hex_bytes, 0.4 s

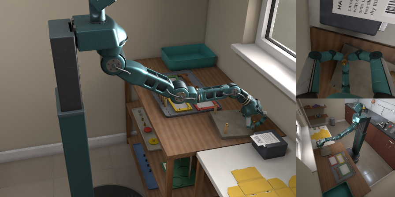R 534 1002 1383, 28 96 -2, -96 28 6, 12, tips 0 -15 137, 12 7 136, -12 7 136. Base. Camera 1056, 0 52 85, 100 0 0

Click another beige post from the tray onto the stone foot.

7CC7FB67B800800800D1A8007947F58588348027BF821801800800800
